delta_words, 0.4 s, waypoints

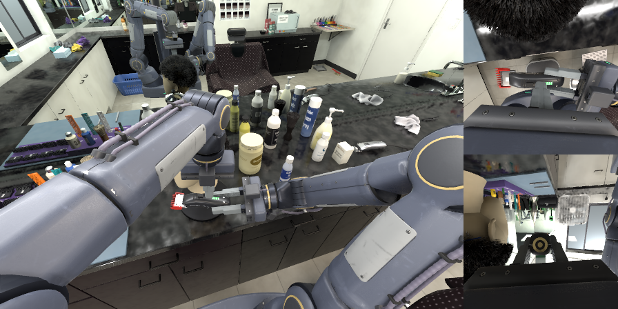R -39 441 295, -99 12 -5, 6 7 -100, 35. L -56 395 295, -5 100 0, 100 5 6, 0. Base. Camera 682, 0 67 74, 100 0 0

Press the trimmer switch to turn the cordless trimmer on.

R right 0 tipaway 0 close 35 L right 3 up 7 away 1 tipaway 0 B500500500
